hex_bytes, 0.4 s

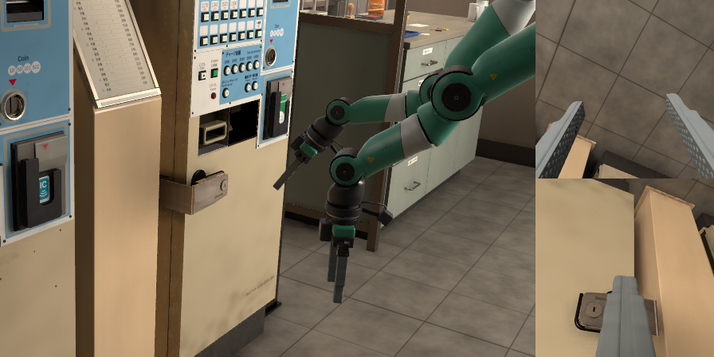R 70 590 1782, -55 83 12, -24 -2 -97, 0. L 177 642 1336, 0 100 0, 4 0 -100, 80. Base. Camera 804, 2 31 95, 100 -7 0

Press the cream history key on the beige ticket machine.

4734CD65A8F554D8F2FFF800800800800800800000800800800
